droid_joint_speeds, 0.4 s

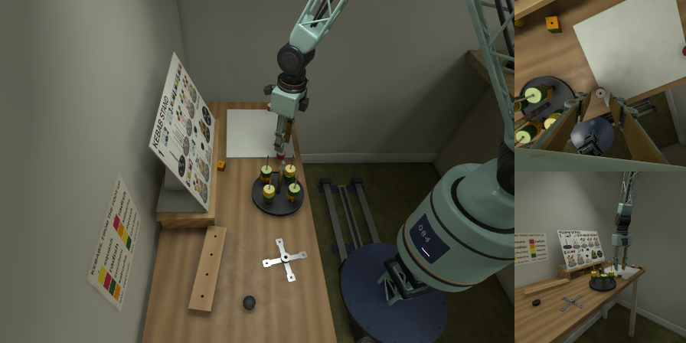R joints 45 37 122 1 21 -3, 483 -450 93, 0 1 -100, -68 -73 -1, 47. Torso joints 158. Base. Camera 821 286 874, -20 -61 -77, -96 26 5

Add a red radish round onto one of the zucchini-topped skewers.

[0.00, 0.04, 0.00, 0.00, -0.04, 0.00, 0.73, 0.000, 0.000, 0.000, 0.000]
